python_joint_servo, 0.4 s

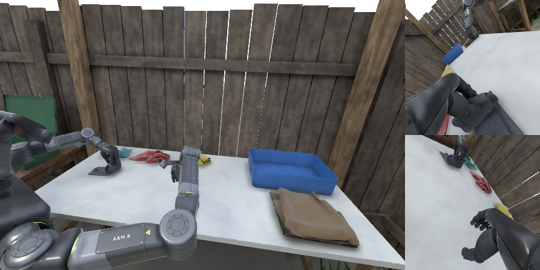R joints 108 50 -78 84 107 -71 -25, 594 -216 113, 0 0 -100, 51 86 0, 58, tips 15 10 124, 21 83 125, 4 83 125, -13 83 122, -28 86 109. L joints 100 62 -81 82 129 -64 -58, 580 279 66, 9 -23 -97, -35 90 -25, 6, tips 15 -30 125, 23 -51 126, 4 -50 127, -13 -48 122, -28 -49 109. Torso joints 142. Base. Camera 18 -696 641, 80 49 -35, 53 -84 4
right.servo_j([1.884, 0.878, -1.370, 1.472, 1.863, -1.247, -0.437])
right.gripper.move(0.058)
right.move_thumb(0.015, 0.010, 0.124)
right.move_index(0.021, 0.083, 0.125)
right.move_middle(0.004, 0.083, 0.125)
right.move_ring(-0.013, 0.083, 0.122)
right.move_little(-0.028, 0.086, 0.109)
left.servo_j([1.741, 1.086, -1.406, 1.426, 2.252, -1.112, -1.007])
left.gripper.move(0.006)
left.move_thumb(0.015, -0.030, 0.125)
left.move_index(0.023, -0.051, 0.126)
left.move_middle(0.004, -0.050, 0.127)
left.move_ring(-0.013, -0.048, 0.122)
left.move_little(-0.028, -0.049, 0.109)
torso.move(0.142)
base.move(0.000, 0.000, 0.000)

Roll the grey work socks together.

right.servo_j([1.887, 0.877, -1.369, 1.472, 1.863, -1.249, -0.436])
right.move_ring(-0.012, 0.082, 0.122)
right.move_little(-0.027, 0.086, 0.109)
left.servo_j([1.563, 1.199, -1.336, 1.429, 2.563, -1.005, -1.296])
left.gripper.move(0.000)
left.move_thumb(0.017, -0.054, 0.118)
left.move_index(0.020, -0.039, 0.121)
left.move_middle(0.005, -0.042, 0.122)
left.move_ring(-0.013, -0.047, 0.122)
left.move_little(-0.028, -0.050, 0.109)
torso.move(0.141)
